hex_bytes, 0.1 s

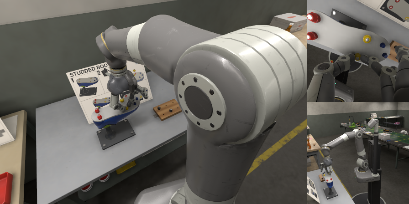R -122 479 445, 0 100 0, 63 0 78, 12, tips 0 -19 175, 30 99 175, 0 16 177, -30 101 174. Base. Head -14 46. Camera 693, 0 72 70, 100 0 0

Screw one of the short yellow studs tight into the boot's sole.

8038058017FC7FDA4EFF78008008008008008008008008008007EC808800800800800800
